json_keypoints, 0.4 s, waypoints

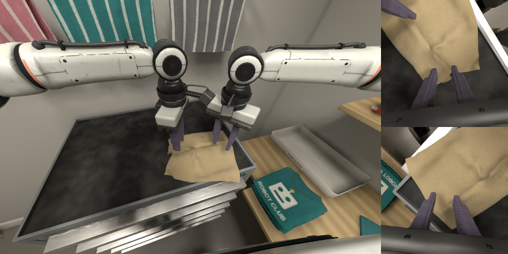R 407 -159 1019, 0 0 -100, 68 73 0, 38. L 420 -8 1033, 0 -1 -100, -94 35 0, 31. Base. Head -8 45. Camera 151 -11 1373, 70 -10 -71, -14 -99 0
{"right": {"points": [406.7, -158.4, 1138.6, 387.2, -179.9, 1018.6, 426.6, -137.8, 1018.5]}, "left": {"points": [419.4, -7.4, 1152.6, 395.9, 0.8, 1032.5, 443.6, -17.1, 1032.7]}, "base": [0.0, 0.0, 0.000], "head": [-0.139, 0.787]}

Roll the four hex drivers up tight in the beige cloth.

{"right": {"points": [367.5, -157.4, 1129.6, 356.4, -180.9, 1009.7, 378.4, -134.2, 1009.6]}, "left": {"points": [396.4, 6.1, 1149.1, 376.6, 21.3, 1029.0, 416.9, -9.8, 1029.2]}, "base": [0.2, 0.0, 0.000], "head": [-0.139, 0.784]}
